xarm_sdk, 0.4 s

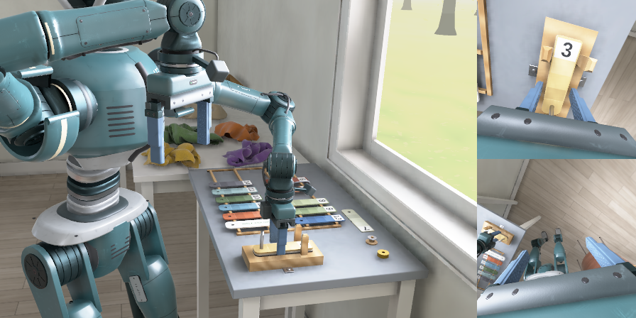R 377 -179 412, 0 0 -100, 0 -100 0, 110. L 360 224 47, 0 0 -100, 70 -71 0, 52. Base. Camera 869 -810 668, -49 81 -33, 85 53 3
right.set_servo_cartesian([376.5, -178.9, 412.1, -180.0, 0.0, 0.0])
right.set_gripper_position(850)
left.set_servo_cartesian([360.4, 223.5, 47.4, 180.0, 0.0, 44.6])
left.set_gripper_position(402)
base.move(0.0, 0.0, 0.0)

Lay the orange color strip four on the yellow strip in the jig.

left.set_servo_cartesian([357.0, 231.0, 59.5, 180.0, 0.0, 44.6])
base.move(-0.1, 0.0, 0.0)
